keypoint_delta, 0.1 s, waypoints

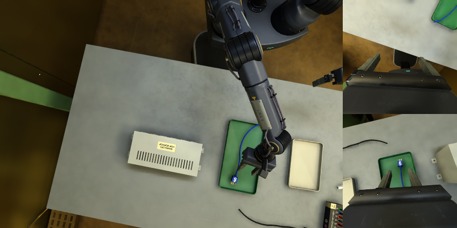R 299 914 -133, -19 82 -54, -94 0 33, 46. L 581 794 199, 0 100 0, -100 0 -7, 110. Base. Camera 1046, -1 99 11, 100 1 0

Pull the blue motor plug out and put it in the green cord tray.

done
